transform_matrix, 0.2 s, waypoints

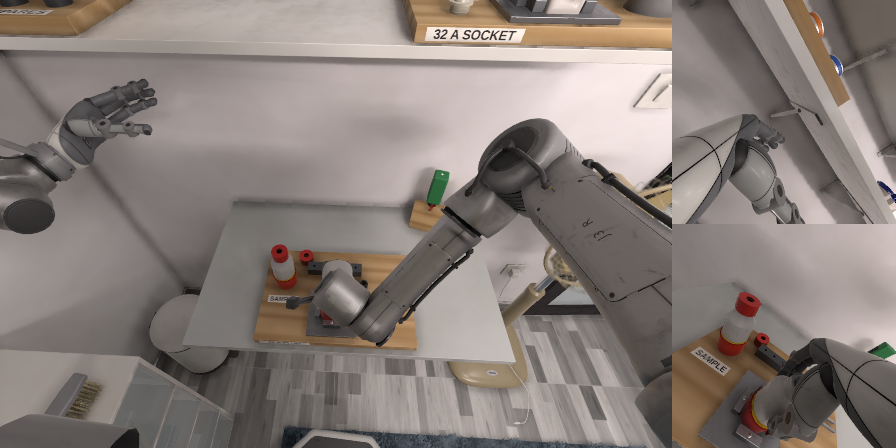R 477 59 131, -1 1 -100, 100 9 -1, 51, tips 13 15 134, 26 81 135, 7 83 135, -11 46 60. L 584 396 541, 43 -90 10, -90 -43 -3, 104, tips 9 10 133, 25 -112 135, 7 -113 135, -11 -113 131. Camera 131 12 818, 64 7 -77, 11 -99 0
right matrix: -0.088 0.996 -0.008 0.477 0.996 0.088 0.009 0.059 0.010 -0.007 -1.000 0.131; gripper: 0.051; thumb: 0.013 0.015 0.134; index: 0.026 0.081 0.135; middle: 0.007 0.083 0.135; ring: -0.011 0.046 0.060
left matrix: -0.073 -0.901 0.428 0.584 0.076 -0.433 -0.898 0.396 0.994 -0.033 0.100 0.541; gripper: 0.104; thumb: 0.009 0.010 0.133; index: 0.025 -0.112 0.135; middle: 0.007 -0.113 0.135; ring: -0.011 -0.113 0.131

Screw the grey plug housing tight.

right matrix: 0.309 0.951 0.003 0.477 0.951 -0.309 0.001 0.058 0.002 0.002 -1.000 0.130; gripper: 0.036; thumb: 0.013 0.036 0.131; index: 0.025 0.071 0.133; middle: 0.007 0.074 0.133
left matrix: -0.073 -0.901 0.428 0.584 0.075 -0.433 -0.898 0.396 0.994 -0.033 0.099 0.541
